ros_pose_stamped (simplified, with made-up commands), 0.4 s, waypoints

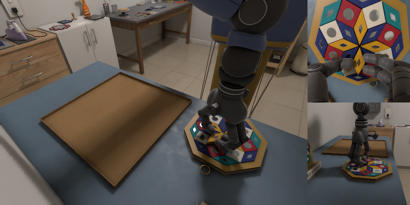R 730 -20 32, 1 0 -100, 55 84 0, 20, tips 0 -23 159, 15 19 160, -15 20 160. Camera 1103 -26 461, -67 -38 -64, -46 89 -5
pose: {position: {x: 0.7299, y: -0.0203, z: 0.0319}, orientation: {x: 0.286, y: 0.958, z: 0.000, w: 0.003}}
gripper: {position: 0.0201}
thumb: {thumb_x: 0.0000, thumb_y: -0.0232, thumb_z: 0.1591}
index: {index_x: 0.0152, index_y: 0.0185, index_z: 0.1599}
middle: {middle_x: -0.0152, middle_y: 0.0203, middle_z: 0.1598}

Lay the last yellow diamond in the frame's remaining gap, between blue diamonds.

pose: {position: {x: 0.7292, y: -0.0203, z: 0.0266}, orientation: {x: 0.286, y: 0.958, z: 0.000, w: 0.003}}
gripper: {position: 0.0053}
thumb: {thumb_x: 0.0000, thumb_y: -0.0192, thumb_z: 0.1572}
index: {index_x: 0.0152, index_y: 0.0165, index_z: 0.1590}
middle: {middle_x: -0.0152, middle_y: 0.0172, middle_z: 0.1582}
